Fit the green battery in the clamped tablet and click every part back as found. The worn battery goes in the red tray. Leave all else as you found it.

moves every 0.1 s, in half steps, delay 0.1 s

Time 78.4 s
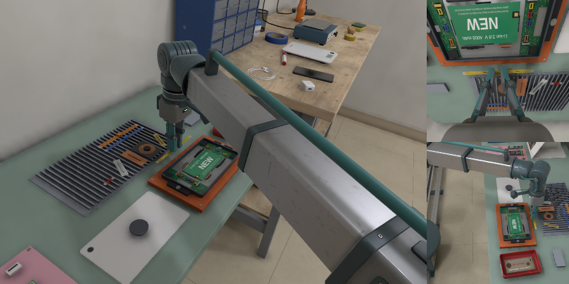C536 R493612400499600500448500414011e508557378

R608502456
R585508465
R553518478
R526520489
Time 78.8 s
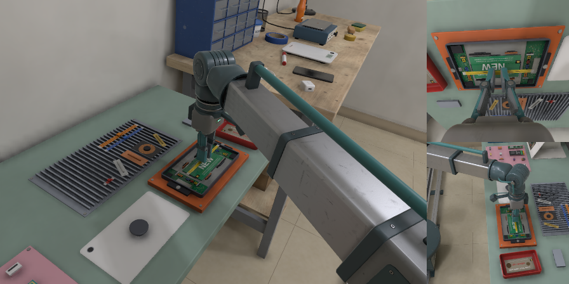C536 R510613393499600500448500414011e522559371

hold
R503506500
R500502500
hold
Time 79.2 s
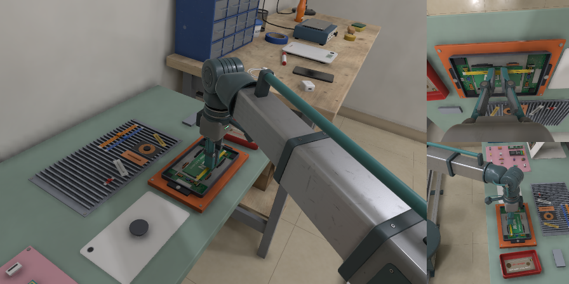C536 R512615392500600500448500414011e523560370

hold
R500504500
R500510500500502500500
R500514500
R500516500
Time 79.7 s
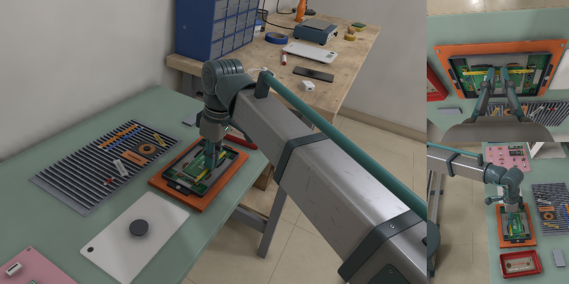C536 R512616392500600500448500415011e523561370

R500518500
R500520500
hold
hold
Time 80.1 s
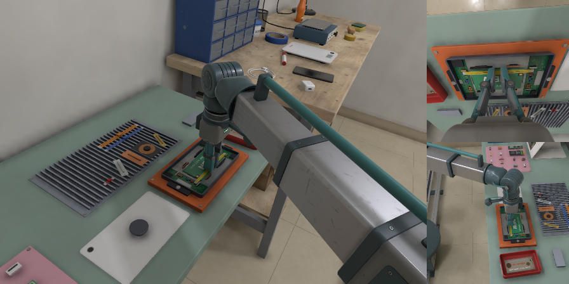C536 R512617392500600501448500415011e523562370

hold
R500510500
R500502500500500500511
hold
R500500500
hold
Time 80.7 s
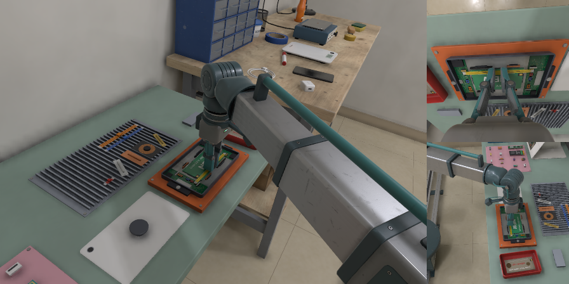C536 R512617393500600501448501415016e523562370

hold
hold
R500500500
R500488500
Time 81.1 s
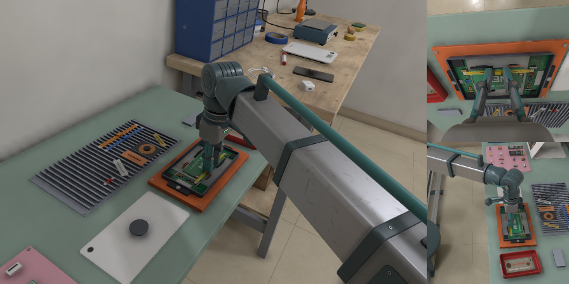C536 R512617393500600501448500415022e523562370

R494476502
R468470513
R436474528
R403486543
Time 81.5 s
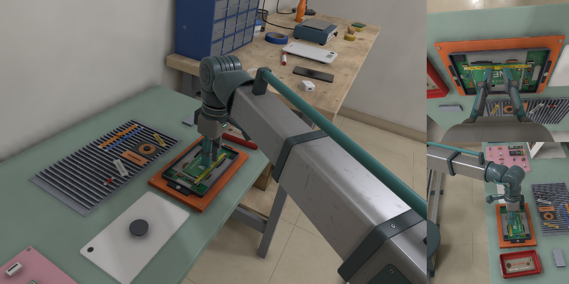C536 R508613394500600501448500415022e519558372

R385494552
R374498554
R371500556500498500500
R368500556
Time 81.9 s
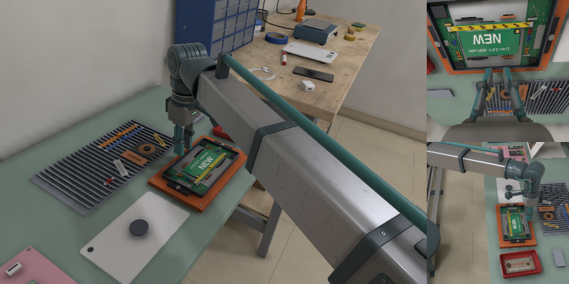C536 R488612403500600500448501415022e501557382

R368500556
R371500556
R373500555
R380502552
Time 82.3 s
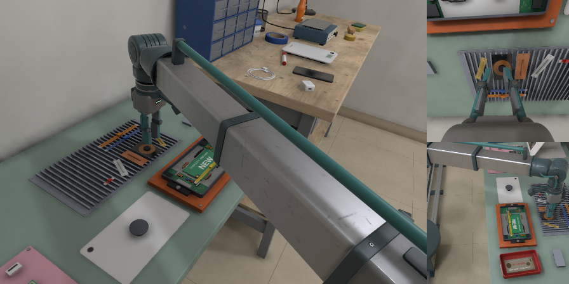C536 R466612412501600500448501414022e480557392

R393506546
R427516532
R461526518
R486524505
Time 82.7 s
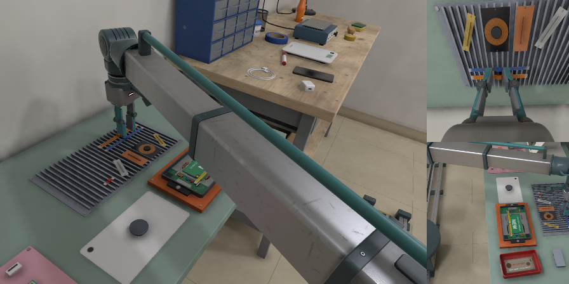C536 R452614419501600500448501414022e466559399

hold
hold
hold
R500508500
R500514500
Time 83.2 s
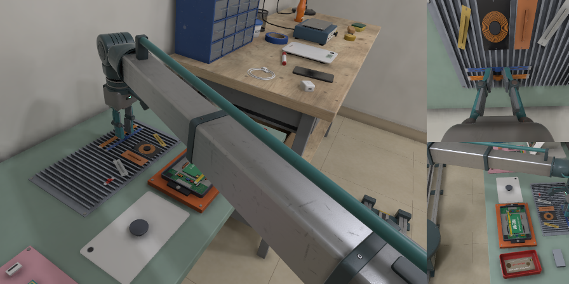C536 R451616419500600500448501414022e466561398

R500520500
R500520500
R501516502
hold
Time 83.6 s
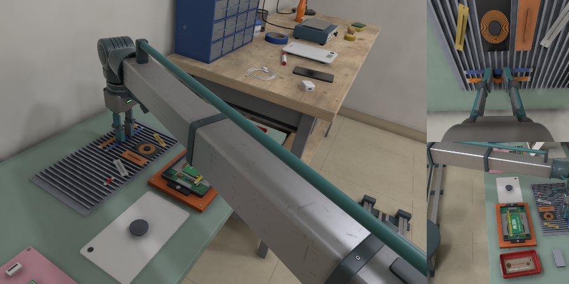C536 R451619418500600500448500414022e466564398

hold
R500504500500498500490
R500504500500498500490
R500504500500500500490
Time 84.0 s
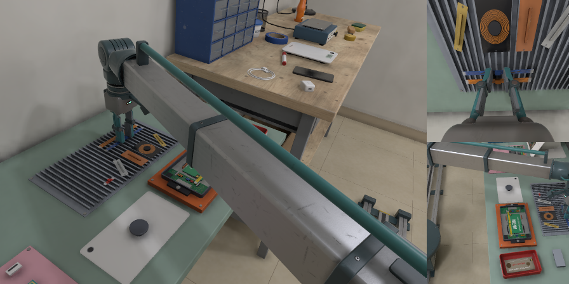C536 R451619418500600500449500414020e466564399

R501504502500500500490
R500504500500500500493
hold
hold
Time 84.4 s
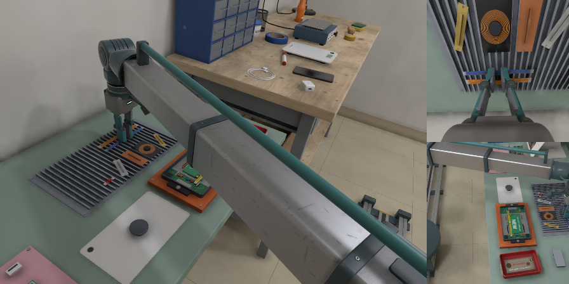C536 R451619419500600500449500414011e466564399

hold
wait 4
R500496500
R500484500
R511470495
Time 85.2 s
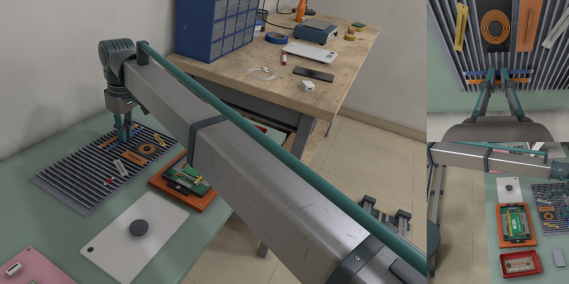C536 R451619419500600500449500414011e466563398

R531456488
R560460475
R588474462
R610490452
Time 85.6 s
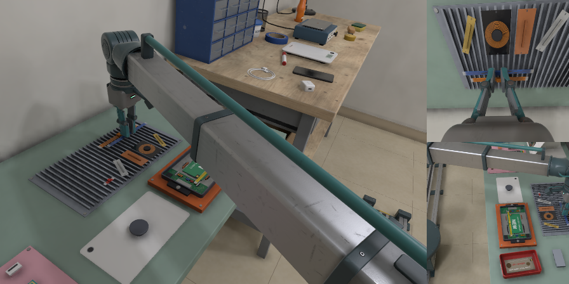C536 R457613416500600500449500414011e474558395

R621496449
R625498449
R625500449
R625500449
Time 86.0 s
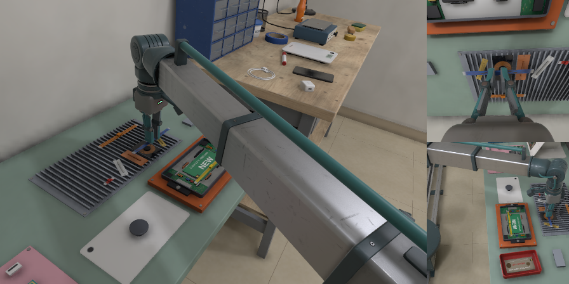C536 R477612408500600501449500414011e494557386

R624500447
R618500449499500498500
R609502453
R585508465
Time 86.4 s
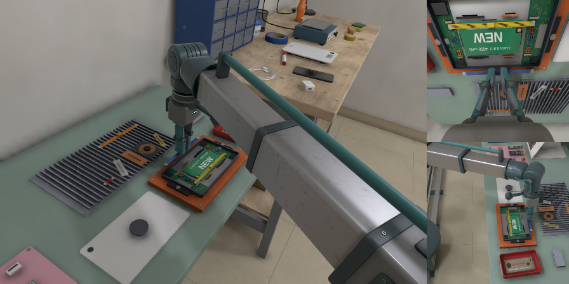C536 R498612399500600500449500414011e512558376

R554518476
R526520489
R509516496
hold
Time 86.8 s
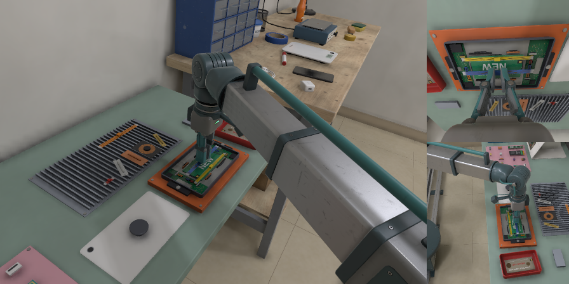C536 R507615395500600500449500414011e519560373

hold
hold
R500504500
R500508500
R500514500
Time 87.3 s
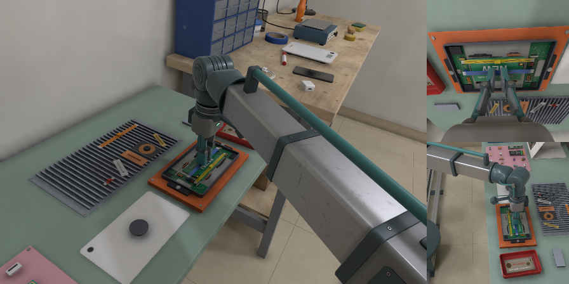C536 R507615395500600500449500414011e519561373

R500516500
R500518500
R500520500
hold
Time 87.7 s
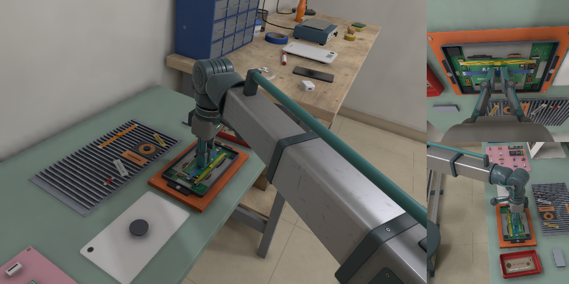C536 R507617395500600500449500414011e519562373

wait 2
R500510500
R500502500500500500511
hold
R500500500
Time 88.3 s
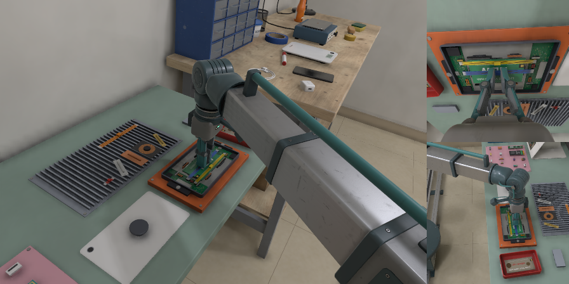C536 R507617395500600500449500414011e519562373

hold
hold
hold
R500500500
R500488500
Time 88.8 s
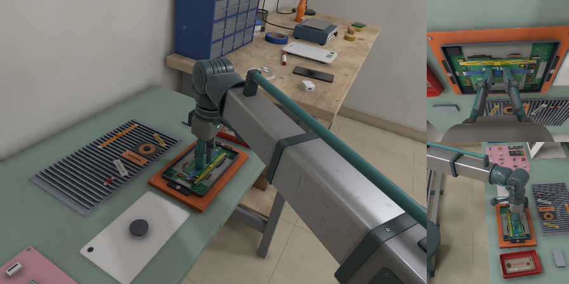C536 R507617395500600500449500414022e519562373

R494476502
R468470513
R436474528
R403484543
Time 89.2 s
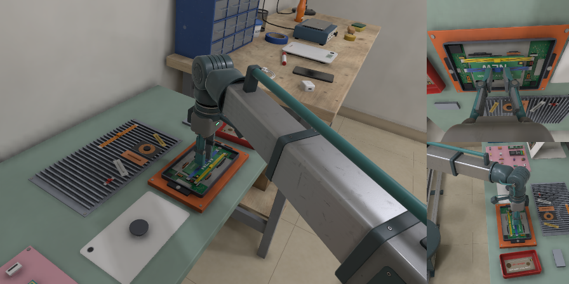C536 R505614396500600500449500414022e515558375

R385494552
R373498555
R368500556
R369500558
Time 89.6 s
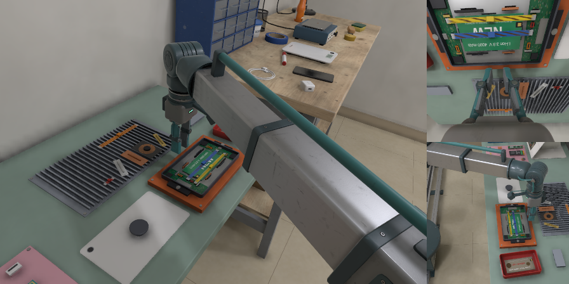C536 R485612405500600500449500414022e496557385

R369500558
R369500558
R371500556
R379502554
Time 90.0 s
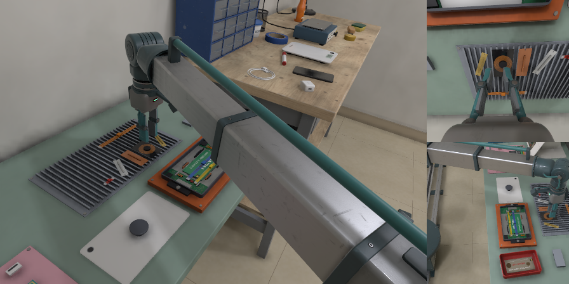C536 R463612414500600500449500414022e475557395

R393506546
R427518532
R460526516
R486524505
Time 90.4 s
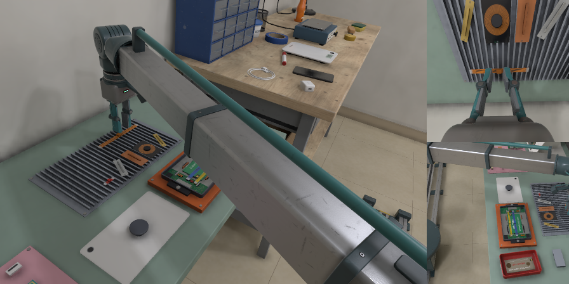C536 R447614421500600500449500414022e461559402

hold
hold
hold
hold
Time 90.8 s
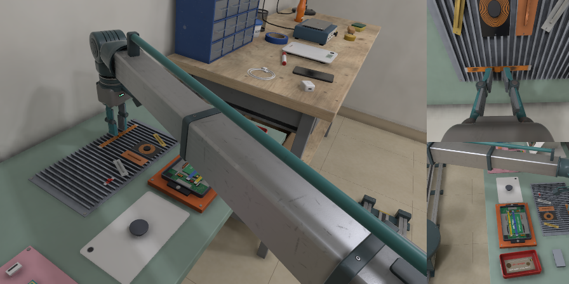C536 R446616422500600500449500414022e461561402

R501508502
R501514502
R501522502
R500520500
R500514500
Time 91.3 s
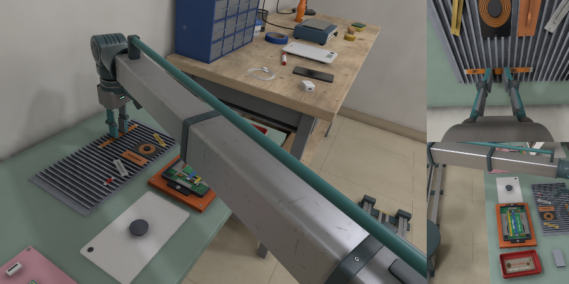C536 R446619422500600500449500414022e461563402

R500508500
hold
R500504500500500500490
R500504500500500500490
R500504500500500500490
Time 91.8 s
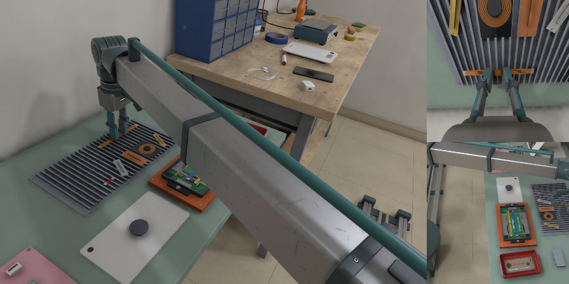C536 R446619422500600500449500414022e461564402

R500504500500500500490
R500504500500500500494
hold
hold
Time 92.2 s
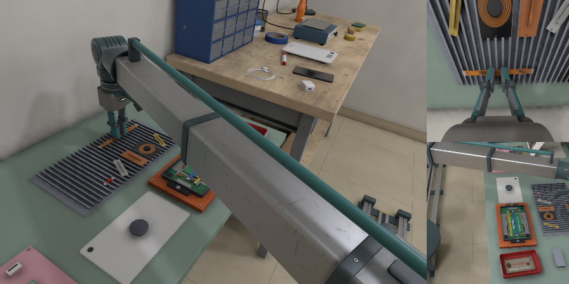C536 R446619422500600500449500414012e462564402

hold
hold
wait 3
R500496500
R500484500
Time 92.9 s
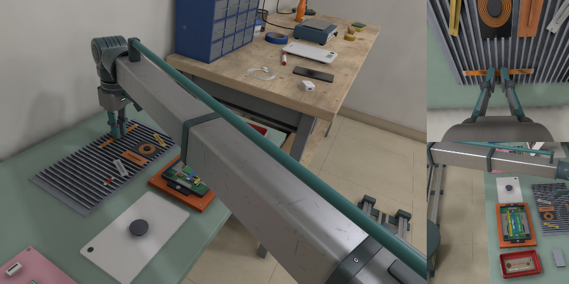C536 R446619422500600500449500414011e462564402

R509470496
R530456486
R560460475
R590474461
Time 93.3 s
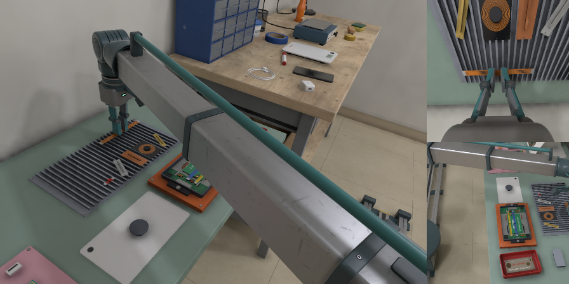C536 R450614420500600501449500414011e465558400

R611490453
R621498449
R625498449
R624498447
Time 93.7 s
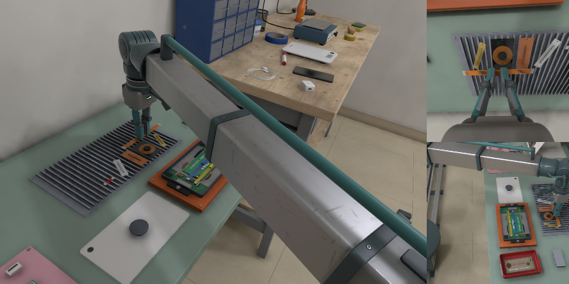C536 R470612412499600501449500414011e484557391

R624500447499500498500
R624500447
R618500449
R610500452
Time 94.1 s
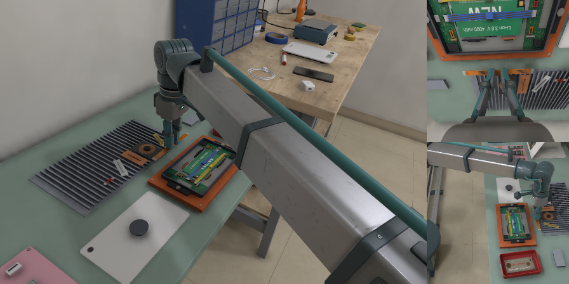C536 R490612403500600500449500414011e503557382

R586508462
R554518476
R526522489
hold
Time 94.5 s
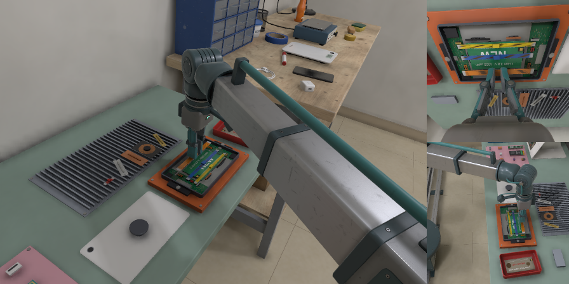C536 R502614398500600500449500414011e514559376

hold
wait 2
R500506500
R500510500
R500516500
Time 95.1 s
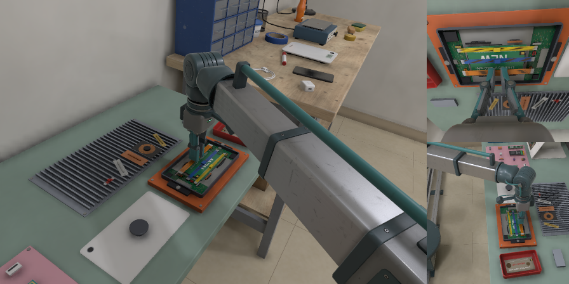C536 R502615398500600500449500414011e514561376

R500516500
R500518500
R500520500
hold
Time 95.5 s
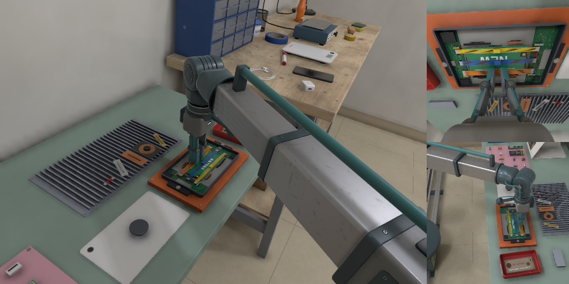C536 R502617398500600500449500414011e514562376

R500520500
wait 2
R500510500
R500504500498500501511
R500502500
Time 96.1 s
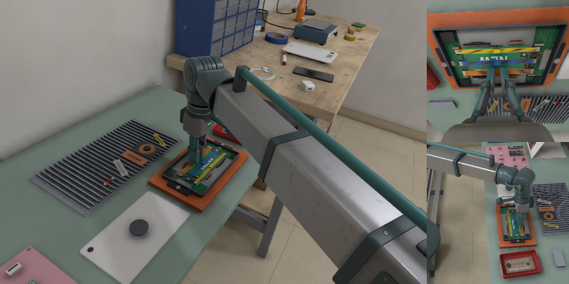C536 R502617398500600501449500414011e514562376

hold
R500502500499500498500
hold
hold
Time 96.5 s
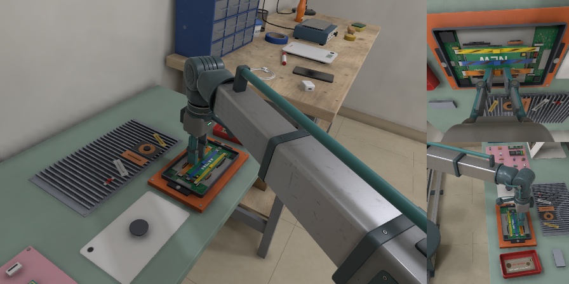C536 R502617398500600500449500414022e514562376

R500500500500500500500
R500488500
R494476499
R468470486
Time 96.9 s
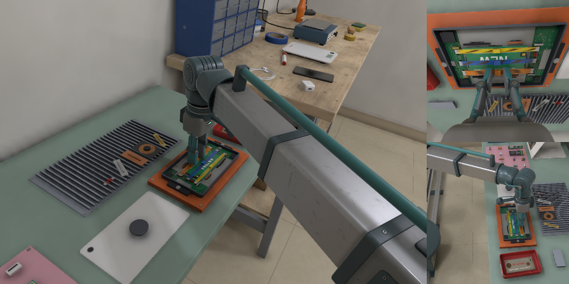C536 R502616398500600500449500414022e514560376

R436476472
R404486457
R384492450500500500494
R375498444
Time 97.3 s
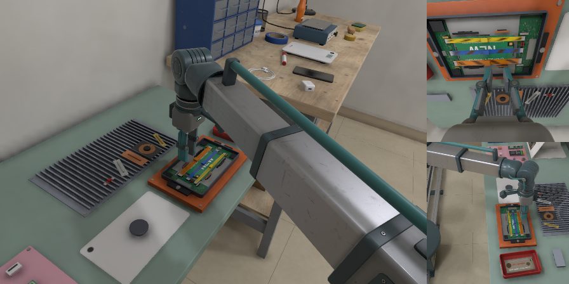C536 R491612393500600500449500414022e502558371

R371500442
R371500442
R372500443
R379502446
